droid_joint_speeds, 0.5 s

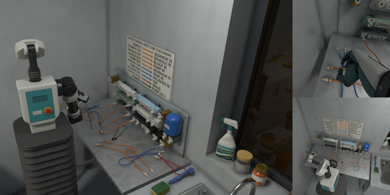R joints 19 11 88 -28 -86 106, 517 -413 905, 47 -3 -88, -19 -98 -6, 6, tips 17 32 107, 18 62 108, 7 43 74, -10 40 66, -21 39 60. Torso joints 397. Base. Camera -1529 145 1970, 78 -45 -44, -49 -87 5

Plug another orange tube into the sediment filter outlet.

[-0.04, 0.02, -0.15, -0.03, 0.18, -0.09, 0.94, 0.000, 0.000, 0.000, 0.000, 0.000, 0.000, 0.000, 0.000, 0.000, 0.000, 0.000, 0.000, 0.000, 0.000, 0.000, 0.000, 0.000, 0.000, 0.000]
